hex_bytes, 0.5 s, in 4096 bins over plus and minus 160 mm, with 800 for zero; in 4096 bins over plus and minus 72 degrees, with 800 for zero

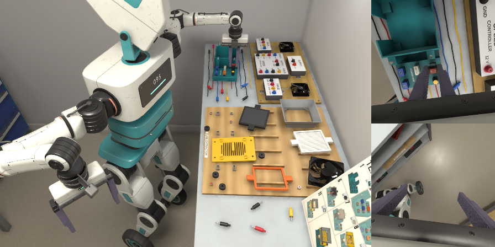R -307 764 446, 0 100 0, -79 0 -61, 128. L 204 920 1409, 0 100 0, 99 0 -16, 22. Base. Camera 993, -4 69 72, 100 6 0

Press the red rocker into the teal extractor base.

80080080080080080000080C7F880D8027FF7F2FFF800800800
